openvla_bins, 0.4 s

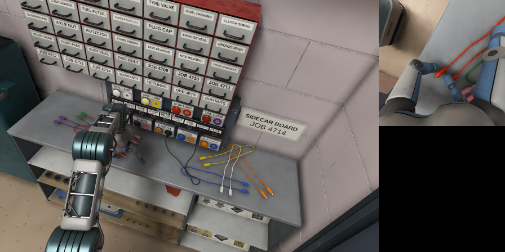R -323 126 1127, -14 70 70, 45 -58 68, 21, tips 0 -20 157, 124 0 138, 0 20 157, -124 0 138. Base. Camera 1644, 14 -70 -70

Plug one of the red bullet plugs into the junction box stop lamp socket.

128 133 132 128 128 128 34 128 128 128 128 128 128 128 128 128 128 128 128 128 128 128
